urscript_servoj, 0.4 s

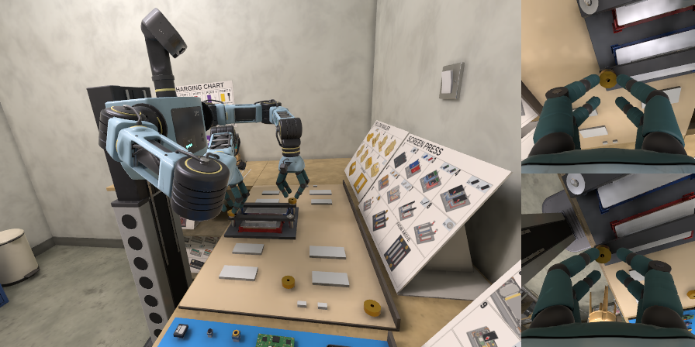R joints 67 32 -85 140 72 -100 124, 245 -59 96, -1 0 -100, 95 -32 -1, 22, tips 19 -19 131, 19 19 131, -19 20 131, -19 -19 131. L joints 88 28 -97 103 -94 83 -119, 430 56 95, 0 1 -100, -97 25 1, 21, tips 19 19 131, 19 -19 131, -19 -19 131, -19 19 131. Torso joints 661. Base. Camera 494 -720 410, -21 93 -29, 98 19 -9
servoj([1.1704, 0.5534, -1.4913, 2.4418, 1.2509, -1.7388, 2.1684]) # right
rq_move(206) # right
set_thumb([0.019, -0.019, 0.131]) # right
set_index([0.019, 0.019, 0.131]) # right
set_middle([-0.019, 0.020, 0.131]) # right
set_ring([-0.019, -0.019, 0.131]) # right
servoj([1.5355, 0.4845, -1.6912, 1.7964, -1.6326, 1.4512, -2.0752]) # left
rq_move(206) # left
set_thumb([0.019, 0.019, 0.131]) # left
set_index([0.019, -0.019, 0.131]) # left
set_middle([-0.019, -0.019, 0.131]) # left
set_ring([-0.019, 0.019, 0.131]) # left
set_torso([0.661])
set_base([0.000, 0.000, 0.0000])

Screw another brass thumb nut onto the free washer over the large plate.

servoj([1.2029, 0.8658, -1.4444, 2.4160, 1.2964, -1.6461, 1.6046]) # right
set_thumb([0.019, -0.019, 0.130]) # right
set_ring([-0.019, -0.018, 0.131]) # right
servoj([1.5668, 0.7403, -1.6808, 1.9339, -1.6137, 1.4746, -2.1965]) # left
rq_move(207) # left
set_thumb([0.019, 0.019, 0.132]) # left
set_middle([-0.019, -0.019, 0.132]) # left
